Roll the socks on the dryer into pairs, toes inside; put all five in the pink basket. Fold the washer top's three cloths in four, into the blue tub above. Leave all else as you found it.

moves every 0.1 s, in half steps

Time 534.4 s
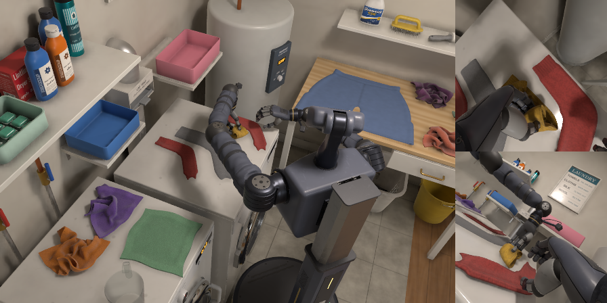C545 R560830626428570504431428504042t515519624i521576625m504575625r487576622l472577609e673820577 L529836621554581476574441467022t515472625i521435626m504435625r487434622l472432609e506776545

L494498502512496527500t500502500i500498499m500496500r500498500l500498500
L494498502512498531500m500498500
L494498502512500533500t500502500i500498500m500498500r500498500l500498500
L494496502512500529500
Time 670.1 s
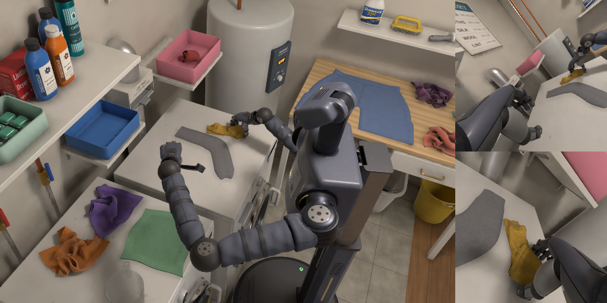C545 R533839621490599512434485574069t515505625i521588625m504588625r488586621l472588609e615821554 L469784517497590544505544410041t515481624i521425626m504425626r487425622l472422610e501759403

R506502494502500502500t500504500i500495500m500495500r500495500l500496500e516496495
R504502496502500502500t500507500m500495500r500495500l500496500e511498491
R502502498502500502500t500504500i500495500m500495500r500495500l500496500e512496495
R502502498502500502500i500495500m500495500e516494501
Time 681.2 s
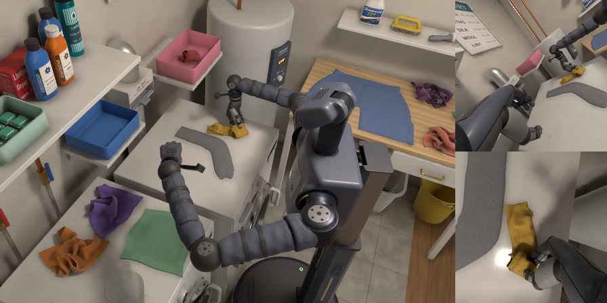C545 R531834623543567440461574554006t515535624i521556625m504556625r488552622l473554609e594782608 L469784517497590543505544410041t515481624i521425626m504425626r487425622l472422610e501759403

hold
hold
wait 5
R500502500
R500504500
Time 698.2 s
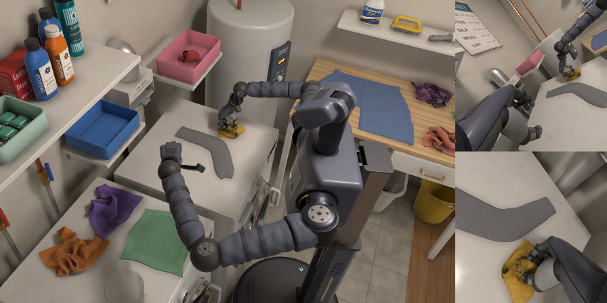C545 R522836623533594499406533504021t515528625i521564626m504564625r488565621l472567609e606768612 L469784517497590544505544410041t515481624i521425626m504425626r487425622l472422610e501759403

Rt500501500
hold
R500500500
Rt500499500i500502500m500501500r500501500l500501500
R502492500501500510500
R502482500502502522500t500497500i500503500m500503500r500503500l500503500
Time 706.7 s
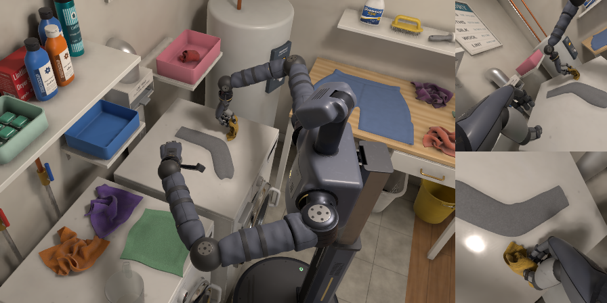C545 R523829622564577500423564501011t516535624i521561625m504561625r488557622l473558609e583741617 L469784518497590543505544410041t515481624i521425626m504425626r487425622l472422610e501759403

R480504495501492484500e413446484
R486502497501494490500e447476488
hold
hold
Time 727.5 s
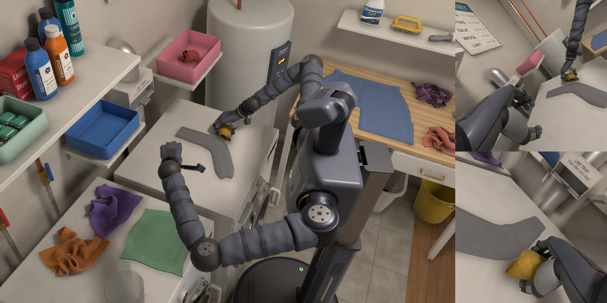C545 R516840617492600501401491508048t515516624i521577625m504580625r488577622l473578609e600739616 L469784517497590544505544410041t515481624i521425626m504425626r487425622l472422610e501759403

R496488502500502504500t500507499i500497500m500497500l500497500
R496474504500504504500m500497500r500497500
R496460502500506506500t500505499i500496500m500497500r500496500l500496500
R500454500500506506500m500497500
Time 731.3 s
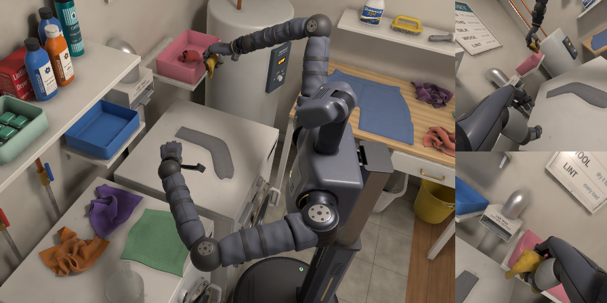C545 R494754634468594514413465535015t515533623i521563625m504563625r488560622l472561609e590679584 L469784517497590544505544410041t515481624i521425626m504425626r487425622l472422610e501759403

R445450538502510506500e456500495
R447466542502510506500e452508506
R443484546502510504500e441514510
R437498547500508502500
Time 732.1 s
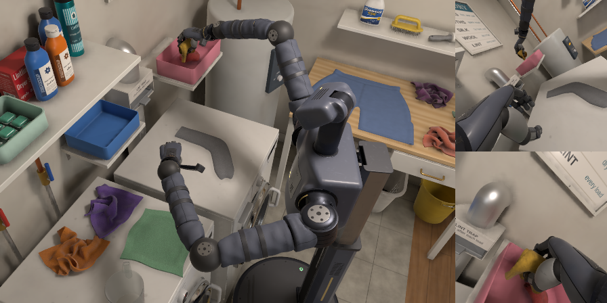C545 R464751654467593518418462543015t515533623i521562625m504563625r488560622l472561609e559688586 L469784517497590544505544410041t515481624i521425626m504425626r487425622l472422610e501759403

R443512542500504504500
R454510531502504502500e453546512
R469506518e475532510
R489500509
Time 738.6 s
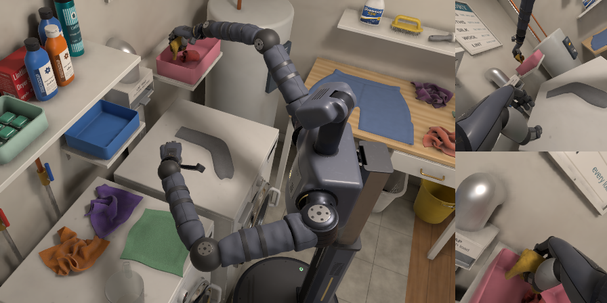C545 R455753660466592520420461545015t515533623i521562625m504563625r488560622l472561609e547698589 L469784517497590544505544410041t515481624i521425626m504425626r487425622l472422610e501759403

R491540509
R485558511
R483566513498500498500
R487562511
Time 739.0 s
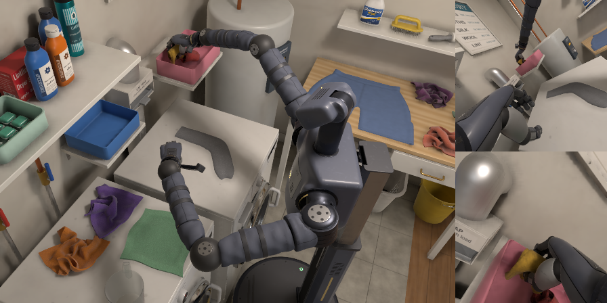C545 R452766663467593519419462545015t515533623i521562625m504563625r488560622l472561609e544706592 L469784518497590543505544410041t515481624i521425626m504425626r487425622l472422610e501759403

R492552507
R500538502498502498500
R506528498498500494500
R508522493495500492500
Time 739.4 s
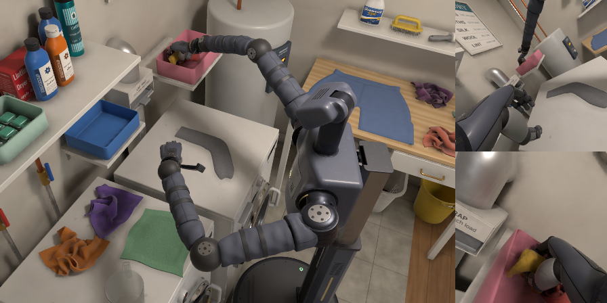C545 R452775663470594517418465546015t515533623i521562625m504563625r488560622l472561609e542712594 L469784517497590543505544410041t515481624i521425626m504425626r487425622l472422610e501759403

R509518491495500490500
R512512493495500490500
R514510493495500490500
R516508493495500490500
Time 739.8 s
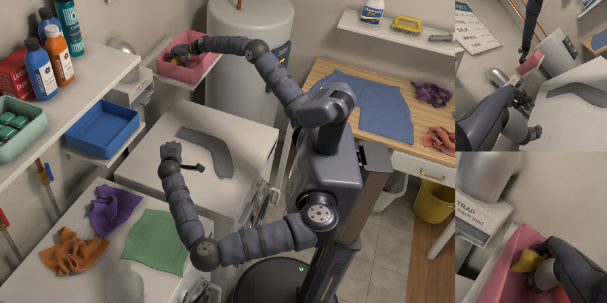C545 R455778661477596514416473547015t515533623i521562625m504563625r488560622l472561609e540712592 L469784517497590543505544410041t515481624i521425626m504425626r487425622l472422610e501759403

R517506491493500490500e504494498
R514504493495500492500
R510504495498500494500
R506502498
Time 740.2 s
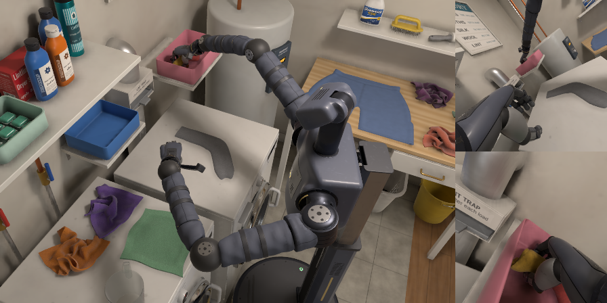C545 R458779660482598511415479548015t515533623i521562625m504563625r488560622l472561609e540710591 L469784517497590544505544410041t515481624i521425626m504425626r487425622l472422610e501759403

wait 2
Ri500498500
Rt500502500i500499500m500499500r500501500l500501500
Rt500496500i500503500m500503500r500506500l500506500
Rt500493501i500505500m500505500r500509500l500509500
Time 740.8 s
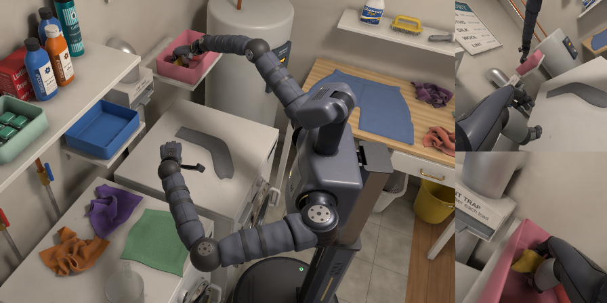C545 R458779660482598511415479548019t515530624i521564625m504565625r487563622l472564609e540710591 L469784517497590544505544410041t515481624i521425626m504425626r487425622l472422610e501759403

Rt500493501i500505501l501508500
Rt500495501i500504501
Rt500495500i500504500m500504500r500504499l500505500
R498500500i500503500
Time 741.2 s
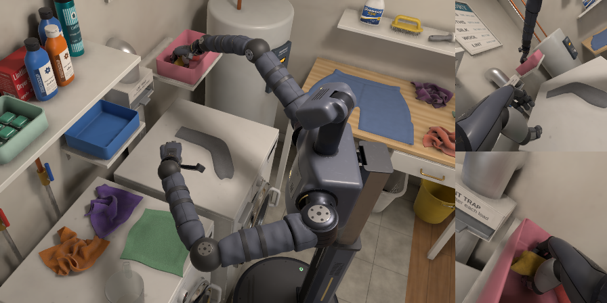C545 R458779660482598511415479548031t515523624i521570625m504570625r487570622l473572609e540710591 L469784517497590544505544410041t515481624i521425626m504425626r487425622l472422610e501759403

Rr500503500
Ri500501500
Rt500497500i500504500m500504500r500504500l500504500
hold
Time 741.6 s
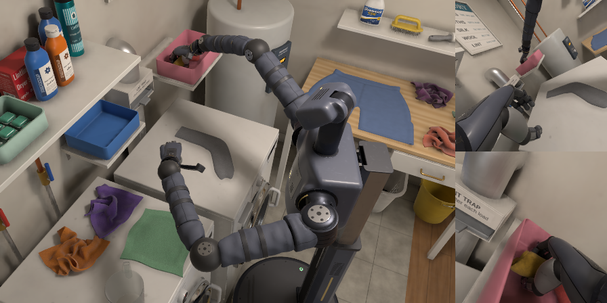C545 R458779660482598511415479548038t515521624i521573626m504573625r487574622l472576609e540711591 L469784517497590544505544410041t515481624i521425626m504425626r487425622l472422610e501759403

Rt500497500
Re506500506
Rt500496500i500504500m500503500r500504500l500503500
Rm500504500l500504500
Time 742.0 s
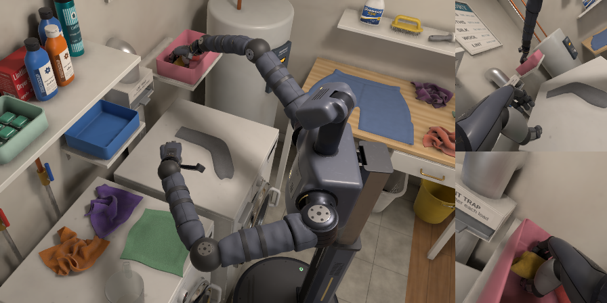C545 R458779660482598511415479548044t515517624i521577626m504576625r487577621l472579609e540711592 L469784517497590543505544410041t515481624i521425626m504425626r487425622l472422610e501759403

hold
hold
Rt500496500i500503500m500503500r500503500l500503500
R498498500i500504500m500503500r500504500l500503500
Ri500503500
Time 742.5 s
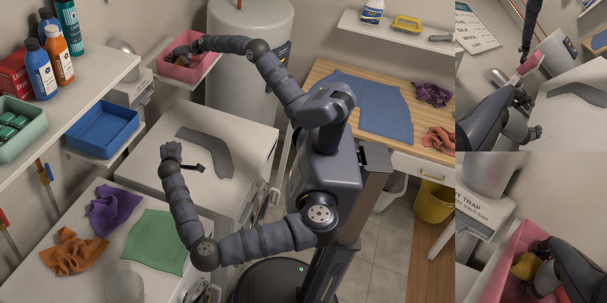C545 R458779660482598511415479548054t515513624i521581626m504581625r487582621l472584609e540711592 L469784517497590544505544410041t515481624i521425626m504425626r487425622l472422610e501759403

R500500500
Rt500496500i500503500m500504500r500503500l501504500
Ri500504500r500503500l501502500
Rl501502500
R500500500t501497500l500501500
Rt501495500i500503500m500503500r500504500l500504499
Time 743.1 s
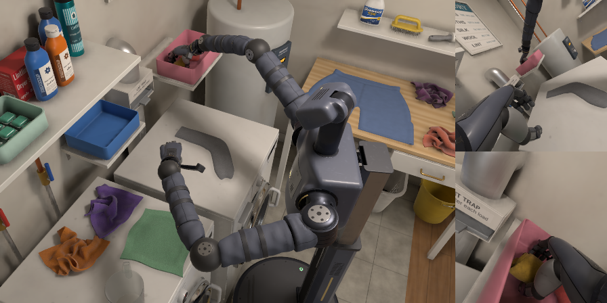C545 R458779660482598511415479548061t515509624i521586626m504585625r487585621l473587609e540711592 L469784517497590544505544410041t515481624i521425626m504425626r487425622l472422610e501759403

Rt501494500i500503500m500504500
Rt501494500
Rt500495500l500501500
R500502500t500493500i500504500m500503500r500504500l500503499
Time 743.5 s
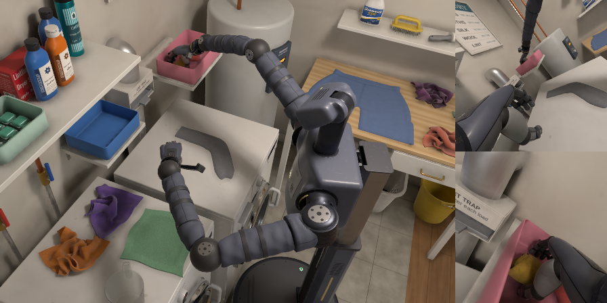C545 R457779660482598511415479548070t515504624i521588626m504589625r487589621l473591608e540711592 L469784517497590544505544410041t515481624i521425626m504425626r487425622l472422610e501759403

Rt500492500m500504500l500503499
hold
hold
R500502500l500501500
R500494500500500502500t500498499
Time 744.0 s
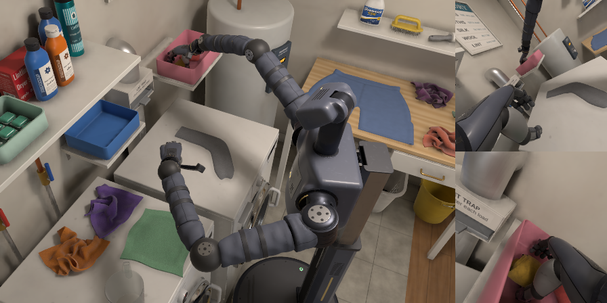C545 R457778660482598511415479548079t515498625i521592626m504593625r487593621l473594607e540711592 L469784517497590544505544410041t515481624i521425626m504425626r487425622l472422610e501759403

R500482500t500499500m500499500r500498500l500498501
R500466500502500504500t500506501i499497500m500498500r500494500l500495502
R502452500502500506500t500503500i500501500m500501500r500502500l500501500
R502446498502500506500i500502500
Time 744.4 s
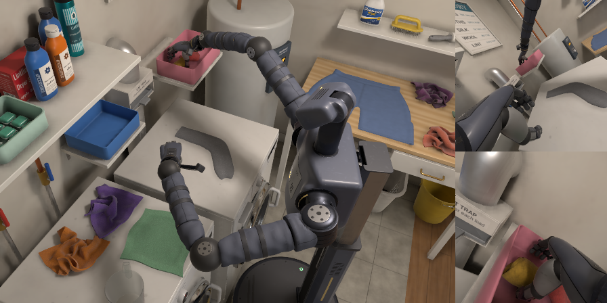C545 R457772660479597512415476547075t515501625i521591626m504592625r487589621l472591609e542708591 L469784518497590543505544410041t515481624i521425626m504425626r487425622l472422610e501759403

R502446498504500506500t500501500i500502500m500501501r500504500l500503499
R506446496
R512444493502500504500i500501500r500497500l500499500
R515448489502500504500t500505500i500499500m500499499r500494500l500496501
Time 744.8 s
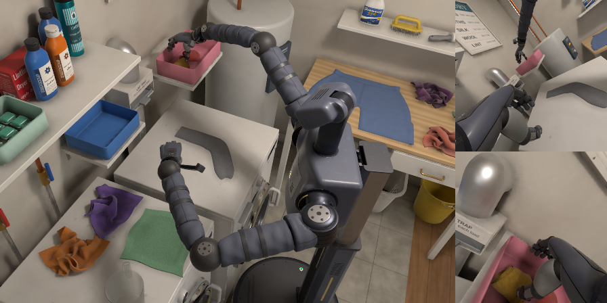C545 R459760660476596514416472547076t515502625i521593626m504593626r487593621l473593608e545701589 L469784518498590543505544410041t515481624i521425626m504425626r487425622l472422610e501759403

R517458489502500504500t500501500r500499500l499500500
R510476493t500502500i500498500l500502500
Rt499498500
hold
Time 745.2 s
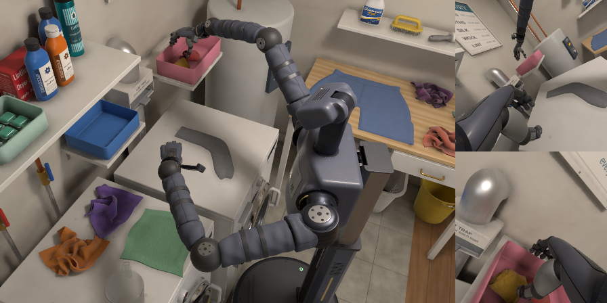C545 R461754658474595515417470547073t515504625i521591626m504592625r487592621l472593608e548696587 L469784517497590544505544410041t515481624i521425626m504425626r487425622l472422610e501759403

hold
hold
hold
R502498500
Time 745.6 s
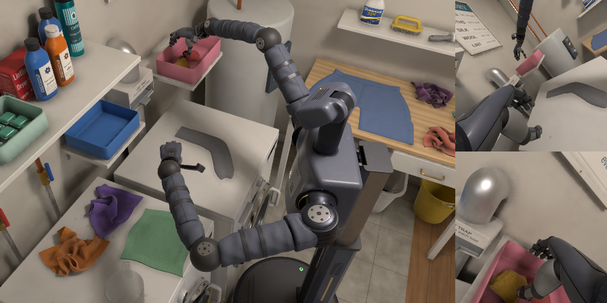C545 R461754658474595515417470547074t515502625i521591626m504592625r487592621l473592608e548696587 L469784517497590544505544410041t515481624i521425626m504425626r487425622l472422610e501759403

hold
R500500500
hold
hold
hold
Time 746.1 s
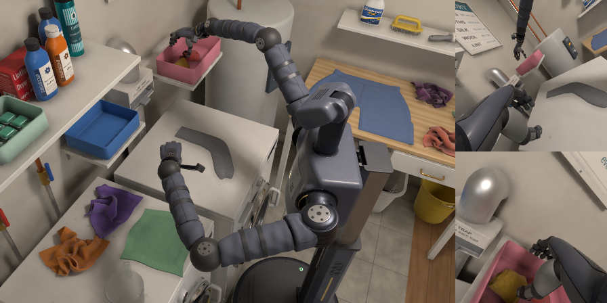C545 R461754658474596515417470547074t515502625i521591626m504592625r487592621l473592608e548696587 L469784517497590543505544410041t515481624i521425626m504425626r487425622l472422610e501759403

Re507500508
Re515502515
Re519506519
Re519506517
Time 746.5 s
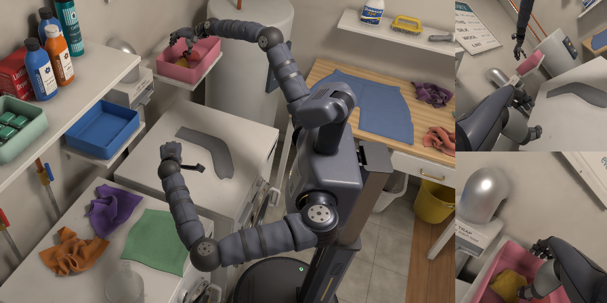C545 R461754658474596515417470547074t515502625i521591626m504592625r487592621l473592608e551697590 L469784517497590544505544410041t515481624i521425626m504425626r487425622l472422610e501759403

Re517506517
Re517508517
Re517510517
Re517510517
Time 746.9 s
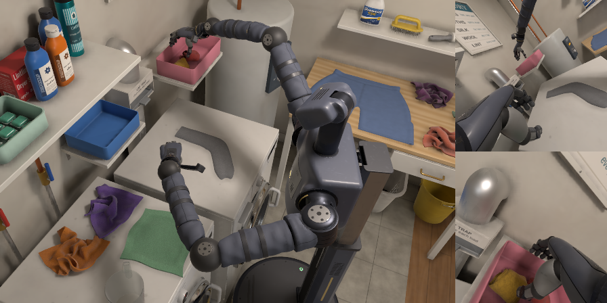C545 R461754658474595515417470547074t515502625i521591626m504592625r487592621l473592608e555698593 L469784517497590544505544410041t515481624i521425626m504425626r487425622l472422610e501759403

Re515510517
hold
hold
hold
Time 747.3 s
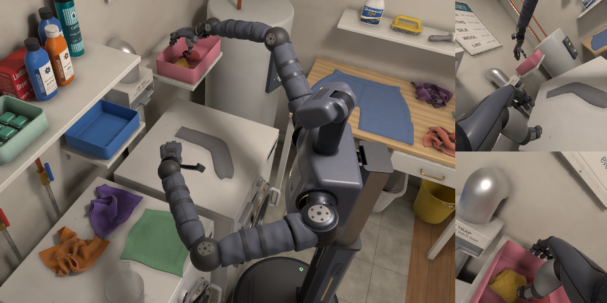C545 R461754658474596515417470547074t515502625i521591626m504592625r487592621l473592608e557700596 L469784518497590543505544410041t515481624i521425626m504425626r487425622l472422610e501759403

R523500482502496506500t500501500i500498500m500497501r500498500l499500500
R550502466507490512500t500502500i500499500m500499500r500496500l500498501
R573502454507488516500t500507500i500497500m500498500
R582502448507486518500t500503500i500496500m500495500r500496500l500498500
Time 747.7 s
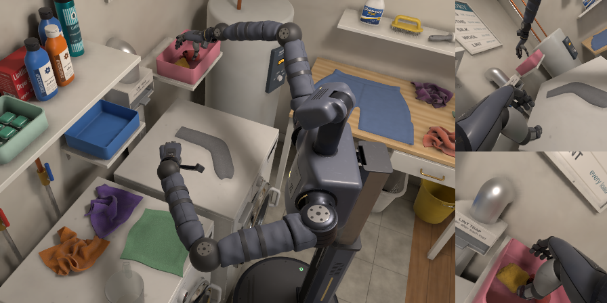C545 R470754652466593517417462540070t515505625i521590626m504590625r487588621l473590609e572695597 L469784517498590544505544410041t515481624i521425626m504425626r487425622l472422610e501759403

R582506442507488514500t500503500
R576510438505490510500i500499500m500499500r500497500l500497500
R566520439502494506500t500507500i500497500m500499500
R558532444500496500500t500503500i500496500m500496500r500496500l500497500
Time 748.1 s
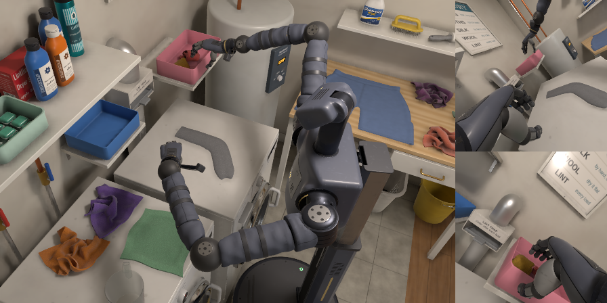C545 R486756639456588518418453533063t515509625i521586626m504587625r487585621l473586609e595693598 L469784518498590544505544410041t515481624i521425626m504425626r487425622l472422610e501759403

R550546446498498496500t500503500i500496500r500497500
R544558449498500494500i500499500m500499500r500496500l500497500
R538568451497500492500t500507499i500497500m500499500r500498500
R535574453497500492500t500503500i500496500m500496500r500497500l500497500
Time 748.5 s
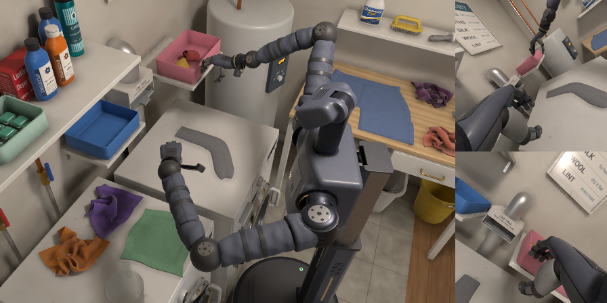C545 R497769627459590517416456532055t515513625i521583626m504583625r487581621l473583609e601692596 L469784517497590544505544410041t515481624i521425626m504425626r487425622l472422610e501759403

R531578454495500492500t500500499i500499500m500499500
R527580454495500492500t500504500i500496500m500497500r500497500l500497500
R523580456497502492500t500502500i500497500m500497500
R517582457495504490500t500504500m500498500r500498500
